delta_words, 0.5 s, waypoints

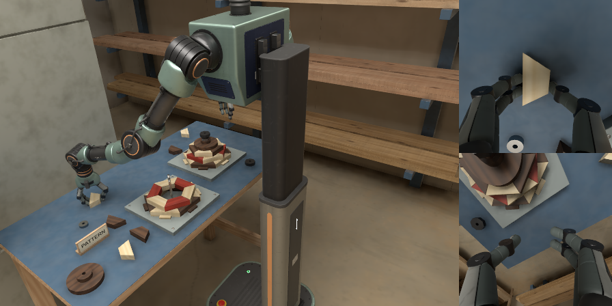R -49 701 1595, -1 100 0, -40 0 92, 48, tips 0 -33 146, 12 32 147, -12 32 147. L -598 863 1169, -5 99 17, 97 0 24, 38, tips 0 28 146, 12 -27 147, -12 -27 147. Base. Camera 883, -3 50 87, 100 6 0

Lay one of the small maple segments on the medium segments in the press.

R right 0 tipaway 0 close 1t500501500i500500500m500500500 L right 14 up 18 near 3 close 17t500490497i500507498m500508498 B500500500
